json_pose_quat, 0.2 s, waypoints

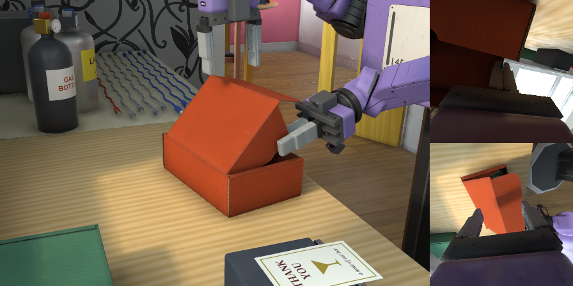R 549 -101 941, -7 2 -100, -99 9 7, 84. L 544 41 829, 96 -3 -29, 0 100 -8, 5. Base. Camera 1050 607 1119, -51 -78 -36, -84 55 0
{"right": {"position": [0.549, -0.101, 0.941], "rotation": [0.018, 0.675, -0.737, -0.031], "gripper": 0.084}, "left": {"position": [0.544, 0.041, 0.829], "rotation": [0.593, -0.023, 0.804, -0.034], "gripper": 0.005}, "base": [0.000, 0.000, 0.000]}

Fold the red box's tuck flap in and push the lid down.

{"right": {"position": [0.553, -0.072, 0.916], "rotation": [0.071, 0.696, -0.710, -0.075]}, "left": {"position": [0.545, 0.041, 0.829], "rotation": [0.592, -0.024, 0.805, -0.035], "gripper": 0.000}}
